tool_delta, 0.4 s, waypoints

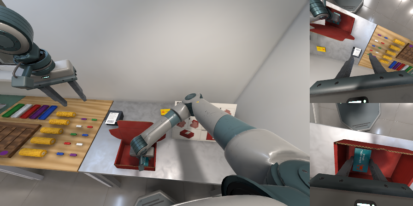R -67 749 251, 1 99 12, -100 1 6, 60. L -330 297 320, -10 97 24, -91 1 -42, 60. Base. Camera 779, 0 70 72, 100 0 0

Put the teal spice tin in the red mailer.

R501500508499500500512 L500500500 B500500500
